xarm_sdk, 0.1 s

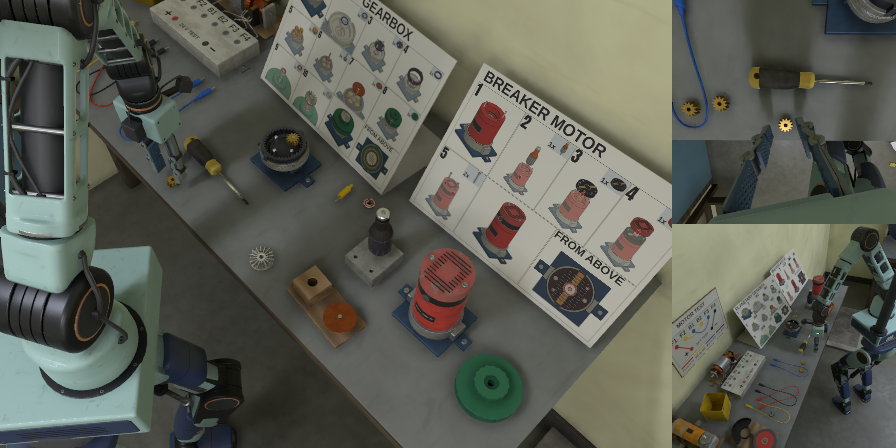R 84 418 48, 0 0 -100, 81 -59 0, 42. Base. Camera 346 -371 1005, 5 55 -84, 100 -9 0
arm.set_servo_cartesian([83.8, 417.8, 47.9, 179.9, -0.2, 53.6])
arm.set_gripper_position(256)
base.move(0.0, 0.0, 0.0)

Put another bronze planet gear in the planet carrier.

arm.set_servo_cartesian([84.6, 415.7, 39.9, 179.9, -0.2, 49.1])
